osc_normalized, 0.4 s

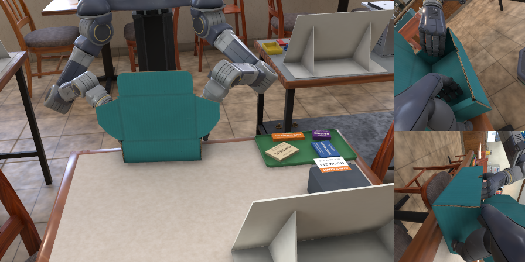R 514 -103 786, 71 3 -70, 2 100 7, 6, tips 15 37 124, 21 57 125, 4 58 124, -12 59 121, -27 59 110. L 503 107 775, 0 6 -100, -3 100 6, 53, tips 15 -13 124, 23 -80 126, 4 -81 126, -13 -82 121, -27 -84 109. Base. Camera 1589 30 1428, -86 7 -50, 10 99 -4

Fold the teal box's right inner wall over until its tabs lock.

[0.022, 0.000, 0.003, 0.004, 0.009, 0.103, 1.00, -0.008, 0.001, -0.003, 0.000, 0.000, 0.000, 0.000, 0.000, 0.000, 0.000, 0.000, 0.000, 0.000, 0.000, 0.000, -0.070, -0.009, 0.000, -0.002, -0.003, 0.106, -0.10, 0.000, 0.000, 0.000, -0.007, -0.003, -0.007, 0.000, 0.000, 0.000, 0.000, 0.000, 0.000, 0.000, 0.000, 0.000, 0.000, 0.000, 0.000]
